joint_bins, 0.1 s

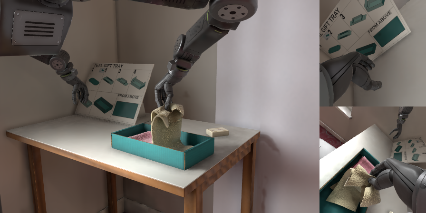R joints 80 58 -105 107 98 -45 -41, 441 -183 892, -2 -13 -99, 13 98 -13, 1, tips 14 39 102, 18 52 106, 5 52 106, -10 45 102, -23 46 92. L joints 79 62 -111 99 45 -41 65, 526 317 853, -9 0 -100, -100 -4 9, 43, tips 12 -12 105, 18 -67 105, 3 -68 105, -11 -68 102, -24 -69 92. Torso joints 768. Base. Camera -332 -656 1082, 82 53 -20, 54 -84 -1

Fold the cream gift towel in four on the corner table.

125 125 127 126 126 131 129 0 128 128 128 128 128 128 128 128 128 128 128 128 128 128 128 128 128 128 128 128 128 128 137 128 128 128 128 128 128 128 128 128 128 128 128 128 128 128 128 128 128 128
